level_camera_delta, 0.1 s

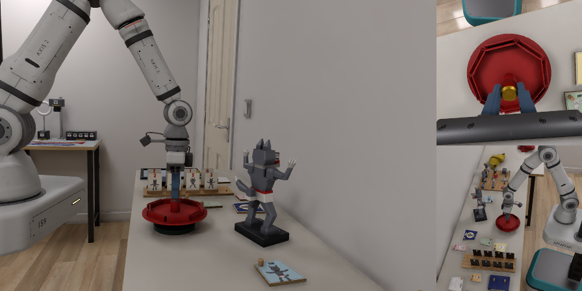R -109 250 838, 0 100 0, -9 0 100, 27. Camera 351, 1 13 99, 100 -5 0

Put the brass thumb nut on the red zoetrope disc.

R501500500500538500487
